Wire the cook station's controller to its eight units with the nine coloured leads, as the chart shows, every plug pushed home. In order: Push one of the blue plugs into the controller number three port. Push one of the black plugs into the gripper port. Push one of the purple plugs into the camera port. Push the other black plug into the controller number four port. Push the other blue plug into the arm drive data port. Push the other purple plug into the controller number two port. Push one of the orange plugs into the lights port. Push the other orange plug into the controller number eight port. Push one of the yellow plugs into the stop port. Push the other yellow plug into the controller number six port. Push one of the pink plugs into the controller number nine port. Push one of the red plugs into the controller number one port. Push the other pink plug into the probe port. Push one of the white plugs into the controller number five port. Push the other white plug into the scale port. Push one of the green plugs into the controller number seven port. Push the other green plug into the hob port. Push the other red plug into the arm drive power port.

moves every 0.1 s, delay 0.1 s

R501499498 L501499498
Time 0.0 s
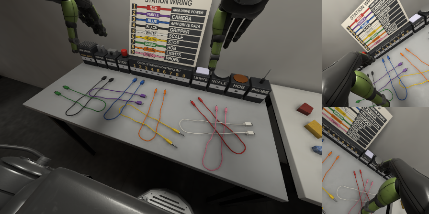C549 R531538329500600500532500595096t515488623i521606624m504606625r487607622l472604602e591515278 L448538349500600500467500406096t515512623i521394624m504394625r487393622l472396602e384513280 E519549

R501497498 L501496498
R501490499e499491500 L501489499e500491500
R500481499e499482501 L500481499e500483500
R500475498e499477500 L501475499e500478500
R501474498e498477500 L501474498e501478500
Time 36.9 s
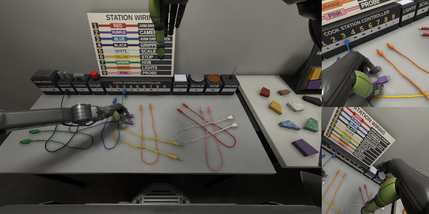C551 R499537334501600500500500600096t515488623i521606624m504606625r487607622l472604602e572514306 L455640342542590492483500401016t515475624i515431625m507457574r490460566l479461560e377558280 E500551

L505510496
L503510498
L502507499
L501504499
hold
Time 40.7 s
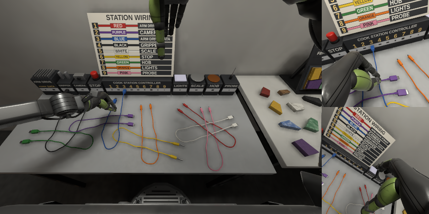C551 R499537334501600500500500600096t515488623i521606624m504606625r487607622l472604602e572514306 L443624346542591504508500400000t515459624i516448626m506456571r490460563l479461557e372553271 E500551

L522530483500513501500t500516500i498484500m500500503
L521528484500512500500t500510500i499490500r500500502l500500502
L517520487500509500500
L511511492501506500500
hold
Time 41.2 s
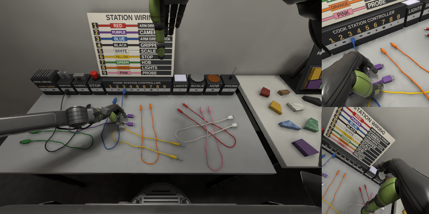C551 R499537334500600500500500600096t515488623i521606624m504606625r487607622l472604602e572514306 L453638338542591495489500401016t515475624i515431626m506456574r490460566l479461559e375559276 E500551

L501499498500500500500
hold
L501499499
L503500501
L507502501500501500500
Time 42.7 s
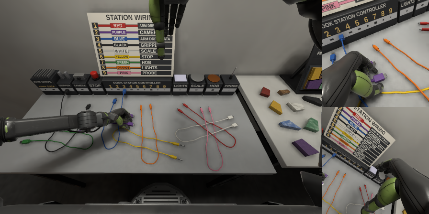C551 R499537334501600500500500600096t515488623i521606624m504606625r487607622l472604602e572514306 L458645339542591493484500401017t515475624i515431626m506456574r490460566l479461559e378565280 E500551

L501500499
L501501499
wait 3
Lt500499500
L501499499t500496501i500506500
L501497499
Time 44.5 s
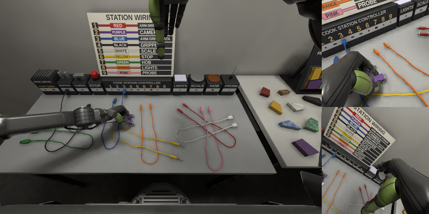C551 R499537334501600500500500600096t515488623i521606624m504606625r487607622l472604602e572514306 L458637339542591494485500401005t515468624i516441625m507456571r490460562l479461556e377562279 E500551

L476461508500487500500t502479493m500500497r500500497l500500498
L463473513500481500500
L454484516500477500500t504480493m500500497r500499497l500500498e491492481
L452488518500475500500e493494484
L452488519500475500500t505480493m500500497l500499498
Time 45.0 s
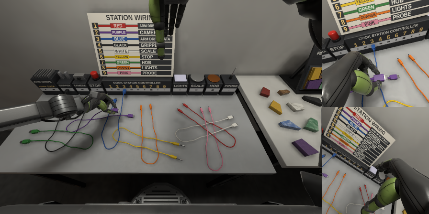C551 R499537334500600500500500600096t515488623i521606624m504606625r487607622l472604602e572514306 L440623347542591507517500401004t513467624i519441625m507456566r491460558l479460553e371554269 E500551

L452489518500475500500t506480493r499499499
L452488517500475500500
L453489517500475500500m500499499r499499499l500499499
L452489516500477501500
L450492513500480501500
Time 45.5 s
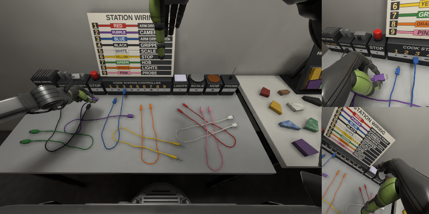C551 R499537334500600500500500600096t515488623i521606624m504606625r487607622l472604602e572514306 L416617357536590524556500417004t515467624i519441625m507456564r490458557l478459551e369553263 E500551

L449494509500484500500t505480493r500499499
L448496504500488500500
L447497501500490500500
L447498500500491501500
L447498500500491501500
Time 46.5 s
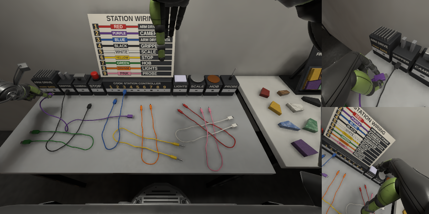C551 R499538334500600500500500600096t515488623i521606624m504606625r487607622l472604602e572515306 L354616363521591536587499451005t517468624i519441625m507455563r490457556l478458551e368553257 E500551

L449498500500490501500
L453498500500488500500
L480498499500488500500
L521498497499490501500
L550498496499491501500e498495497
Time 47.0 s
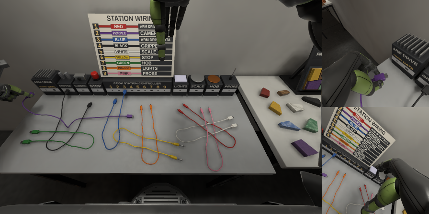C551 R499538334501600500500500600096t515488623i521606624m504606625r487607622l472604602e573515306 L335617363514591539595499469005t517468624i519441625m507455563r490457556l478458551e370554263 E500551

L557497496499491501500e499495501
L557498496499492500500e502498507
L558499496499492500500e504499512
L558499496499492500500
L558500496498492500500
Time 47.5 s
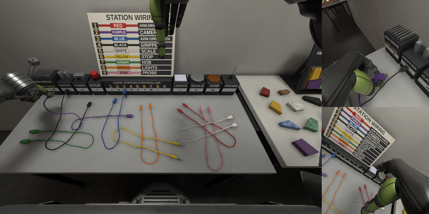C551 R499537334500600500500500600096t515488623i521606624m504606625r487607622l472604602e572514306 L364615362506591540599501484005t517468624i519441625m507455563r490457556l478458551e369552264 E500551

L558500496498493499500t504479492i500521491
L559499496499493499500
L552499496499493500500t504479493i503520492
L540499497499495500500t501480493i504519493
L526499497499497500500
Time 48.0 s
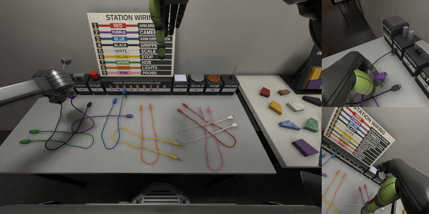C551 R499537334500600500500500600096t515488623i521606624m504606625r487607622l472604602e572514306 L392615360501592540600500498005t521467624i517441625m507455563r490457556l478458551e375552277 E500551

Lt498481493i502521491
L503499498
hold
hold
hold
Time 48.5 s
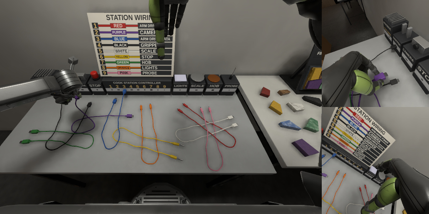C551 R499537334501600500500500600096t515488623i521606624m504606625r487607622l472604602e572514306 L396615359500592539600500500005t520467624i518440625m507455563r490457556l478458551e377553280 E500551

L502498500
L502498500
L502498500
hold
hold
hold
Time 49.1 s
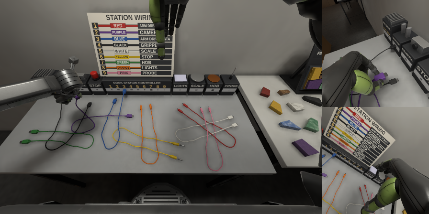C551 R499537334500600500500500600096t515488623i521606624m504606625r487607622l472604602e572514306 L396615360500592539600500499005t519467624i518440625m507455563r490457556l478458551e377553281 E500551

hold
Lt499481493
B503504500
B511513500
B520525499
B526533499
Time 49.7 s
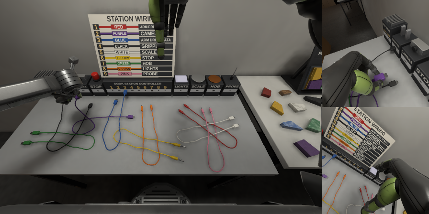C551 R498537335500600500500500600096t515488623i521606624m504606625r487607622l472604602e571514307 L395614361500592539600501499005t518468624i518441625m507455563r490457556l478458551e377553281 E500551

B526533499
B520525499
B510512499
hold
hold
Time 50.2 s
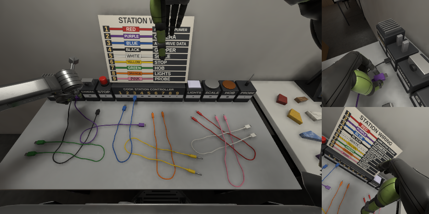C552 R500538333501600499500501600096t515488623i521606624m504606625r487607622l472604602e576514303 L398617358501592538600499499005t517468624i518441625m507455563r490457556l478458551e381552278 E500551

hold
hold
hold
hold
hold
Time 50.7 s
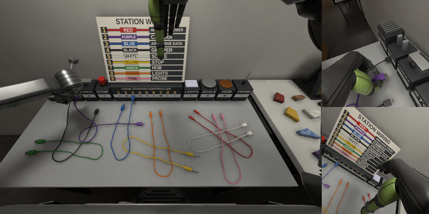C551 R499537335501600500500500600096t515488623i521606624m504606625r487607622l472604602e572514306 L396616360500592539600500499005t517468624i518441625m507455563r490457556l478458551e378553281 E500551

hold
hold
R502499498
hold
hold
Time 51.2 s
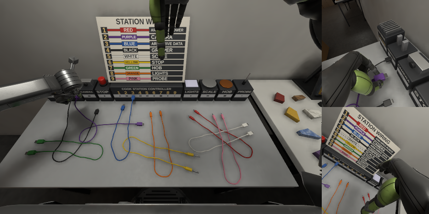C551 R499537334500600500500500600096t515488623i521606624m504606625r487607622l472604602e572514306 L396615360500592539600500499005t517468624i518441625m507455563r490457556l478458551e377552281 E500551

hold
L501499499
hold
L499506499
L494517500
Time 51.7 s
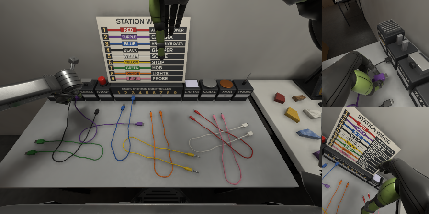C551 R499537334500600500500500600096t515488623i521606624m504606625r487607622l472604602e572514306 L396616360500592539600500499005t517468624i518441625m507455563r490457556l478458551e377553281 E500551

L492529503
L494537507
L500534510
L508521512
L510509509
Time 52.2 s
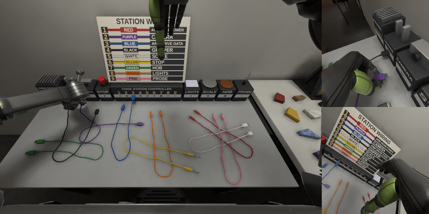C551 R499537334501600500500500600096t515488623i521606624m504606625r487607622l472604602e572514306 L394632364500592539600500499005t517468624i518441625m507455563r490457556l478458551e380558284 E500551

hold
L502498499
hold
hold
hold
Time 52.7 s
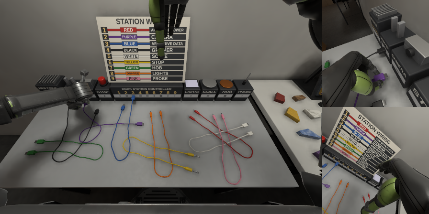C551 R499537334501600500500500600096t515488623i521606624m504606625r487607622l472604602e572514306 L396634365500592539600500499005t517468624i518441625m507455563r490457556l478458551e383560287 E500551

hold
L500499499
hold
hold
hold
L500498507500499500500
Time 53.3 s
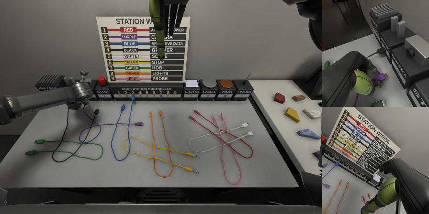C551 R499537334500600500500500600096t515488623i521606624m504606625r487607622l472604602e572514306 L395634365500592539600500499005t517468624i518441625m507455563r490457556l478458551e382560287 E500551

L500498514
L501499516499499501500
L501499513
L501498509
L500498505
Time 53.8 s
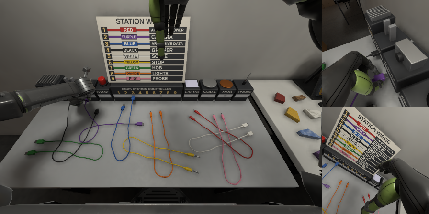C551 R499537334500600500500500600096t515488623i521606624m504606625r487607622l472604602e572514305 L395634372499593538600501501005t517468624i518441625m507455563r490457556l478458551e386561291 E500551

L501498504
L501498503
R501499499 L501498502501500500500i502522491
hold
hold
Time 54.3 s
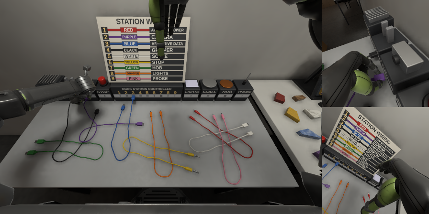C551 R499537334500600500500500600096t515488623i521606624m504606625r487607622l472604602e572514306 L395634374499592538600501501004t516467624i524441626m507455563r490457556l478458551e388561293 E500551

Lt504481494i494523489
hold
Lt506481494
Lt508479493i503519492
hold
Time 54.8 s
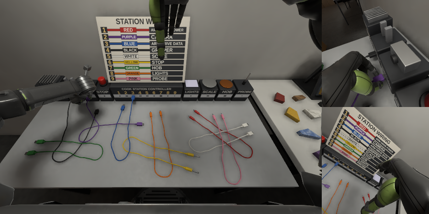C551 R499537334500600500500500600096t515488623i521606624m504606625r487607622l472604602e572514306 L395634374499592538600501501006t516470625i516443625m507455563r490457556l478458551e388561293 E500551

L499499500t505477492i502518492
L501499503t504478492i499521490
hold
L500499501i503518493
hold
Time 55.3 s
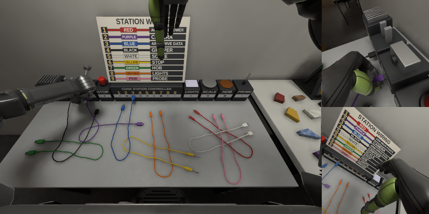C551 R499537334500600500500500600096t515488623i521606624m504606625r487607622l472604602e571514306 L395634375499592538600501501006t516470625i516443625m507455563r490457556l478458551e388561293 E500551

hold
L498500500502505500500
L497501501504509500500t506471488i505525488
L497501504503503500500t507469487i506526487
L500500507501495500500i506527486
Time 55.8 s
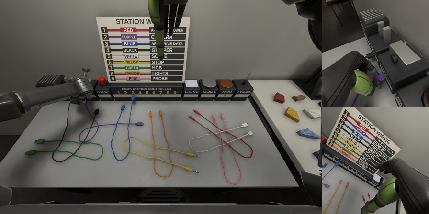C551 R499537334500600500500500600096t515488623i521606624m504606625r487607622l472604602e571514306 L395634375502591541600500493006t516469624i516442625m507455563r490457556l478458551e386561291 E500551

L501499510501492500500
L502500511501493500500
L501500508
Lt505469487
L499500500501504500500
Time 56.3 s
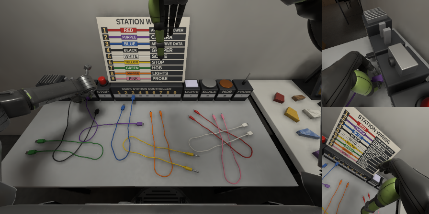C551 R499537335500600500500500600096t515488623i521606624m504606625r487607622l472604602e571514307 L394634378498591541600501503005t513469624i516443625m507455563r490457556l478458551e389562295 E500551

L498500495501509500500
L499500495500508501500
L500499496
hold
hold
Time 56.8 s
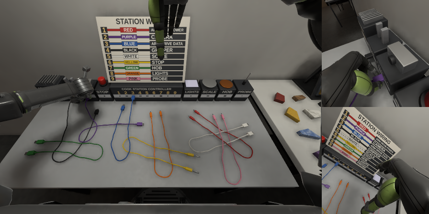C551 R499537334501600500500500600096t515488623i521606624m504606625r487607622l472604602e572514306 L395634376502591542600501494005t514469624i516442625m507455563r490457556l478458551e386561291 E500551

Lt503476491i504521491
Lt500492498i501507498
Lt500501500i500499500
Lt500503500i500497500
Lt500504500i500495500
L500499498t499505499i499492500m500502503r500500503l500501504
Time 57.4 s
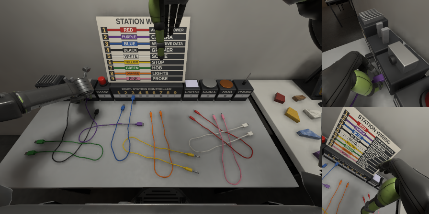C551 R499537334500600500500500600096t515488623i521606624m504606625r487607622l472604602e572514305 L395634376502591542600501493009t515472625i516440625m507455563r490457556l478458551e386561291 E500551

Lt500504499m500502505r500501504l500501503
Lt500501500m500501507r500502507l501502505
L501496499m500500504r500501504l500500503
L500485493500498500500r500499503l500500503
L497475486500494500500m500500502r500500502l500500502
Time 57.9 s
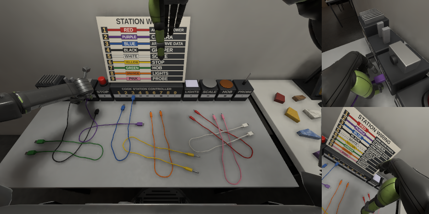C551 R499537334500600500500500600096t515488623i521606624m504606625r487607622l472604602e572514306 L394634376502591541600501494016t514476624i515432625m507457570r490459562l478460556e386561291 E500551

L491474476500484499500r500500502
L485480468500475499500m500500502l501500501e495492495
L482486465500471500500m499500502r500500501l501500501e497495497
L482490465500470500500m499500502r500501501e498498498
L482494466500469500500l500501501
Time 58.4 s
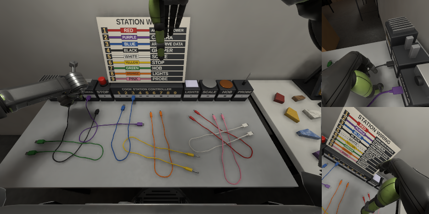C551 R499537334500600500500500600096t515488623i521606624m504606625r487607622l472604602e572514306 L387624363489591540596500526016t515475624i515432625m507457572r490459565l479460558e382557287 E500551

L482496467499469500500m500499502r500501501
L481498466499469500500
L481499466500470500500
L481502466500470500500
L481506467500470500500
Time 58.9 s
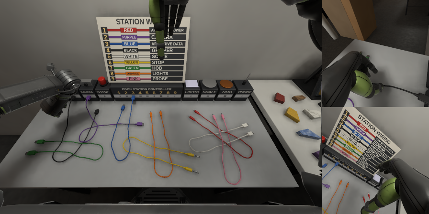C551 R499538334500600500500500600096t515488623i521606624m504606625r487607622l472604602e572514306 L376622344468591528567500574016t515475624i515432625m506457574r490460566l478461559e380558283 E500551

L480512467500469500500
L481517468499470499500
L480522467499471499500
L480524467500473500500
L483522471500479500500
